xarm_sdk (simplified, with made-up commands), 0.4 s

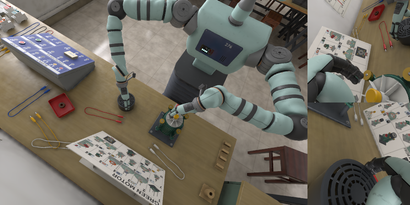R 423 -297 828, 0 0 -100, 71 71 0, 81, tips 14 -23 96, 18 96 99, 4 95 101. L 417 5 1026, 0 0 -100, -72 70 0, 50, tips 13 -8 104, 20 -70 105, 5 -71 105. Base. Camera 748 -42 1659, -44 -12 -89, -52 84 15
right.set_servo_cartesian([423.5, -296.5, 828.4, -179.8, 0.0, 135.0])
right.set_gripper_position(850)
right.move_thumb(13.5, -23.4, 95.8)
right.move_index(17.8, 95.9, 99.1)
right.move_middle(3.6, 95.3, 101.4)
left.set_servo_cartesian([417.3, 5.1, 1026.1, -179.8, -0.1, -134.3])
left.set_gripper_position(524)
left.move_thumb(12.6, -8.1, 104.3)
left.move_index(19.6, -70.3, 105.4)
left.move_middle(5.4, -70.5, 105.0)
base.move(0.0, 0.0, 0.0)

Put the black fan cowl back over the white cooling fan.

right.set_servo_cartesian([423.4, -296.2, 827.9, -179.9, 0.0, 135.0])
right.move_thumb(12.5, -13.6, 100.4)
right.move_index(17.0, 86.0, 103.4)
right.move_middle(3.5, 85.4, 104.5)
left.set_servo_cartesian([413.7, 19.1, 1064.6, -179.9, -0.1, -134.3])
left.set_gripper_position(532)
left.move_thumb(12.9, -7.5, 104.1)
left.move_index(19.4, -70.6, 105.1)
left.move_middle(5.5, -71.4, 105.0)
